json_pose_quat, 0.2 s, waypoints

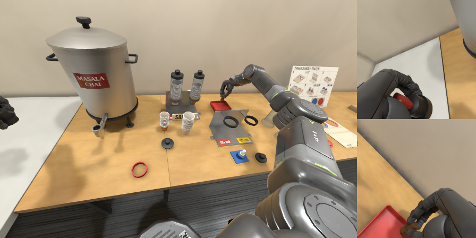R 554 -680 91, 0 0 -100, 99 -17 0, 4, tips 16 35 124, 24 55 126, 6 55 126, -10 43 56, -22 42 51. L 614 236 214, 0 0 -100, -100 -7 0, 36, tips 15 -20 124, 23 -72 125, 6 -71 125, -10 -43 56, -22 -41 51. Head -32 36. Camera 156 -48 498, 58 -42 -70, -51 -85 9
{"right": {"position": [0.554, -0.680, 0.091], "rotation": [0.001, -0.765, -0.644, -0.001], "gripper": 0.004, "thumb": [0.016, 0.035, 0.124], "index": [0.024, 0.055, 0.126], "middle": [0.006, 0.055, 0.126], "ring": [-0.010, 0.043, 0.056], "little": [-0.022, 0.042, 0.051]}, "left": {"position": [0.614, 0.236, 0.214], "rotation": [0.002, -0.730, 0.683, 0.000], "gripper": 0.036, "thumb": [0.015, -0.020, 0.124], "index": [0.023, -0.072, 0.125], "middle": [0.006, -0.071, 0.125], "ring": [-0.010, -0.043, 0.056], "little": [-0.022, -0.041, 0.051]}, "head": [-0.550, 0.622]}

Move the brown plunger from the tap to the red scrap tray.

{"right": {"position": [0.550, -0.677, 0.088], "rotation": [-0.002, -0.769, -0.639, -0.001], "gripper": 0.000, "thumb": [0.016, 0.042, 0.122], "index": [0.023, 0.049, 0.124], "middle": [0.006, 0.051, 0.124], "ring": [-0.011, 0.043, 0.055], "little": [-0.021, 0.041, 0.051]}, "left": {"rotation": [-0.001, -0.735, 0.678, -0.001], "gripper": 0.021, "thumb": [0.016, -0.039, 0.120], "index": [0.023, -0.062, 0.123], "middle": [0.006, -0.063, 0.123], "little": [-0.021, -0.040, 0.052]}, "head": [-0.561, 0.623]}
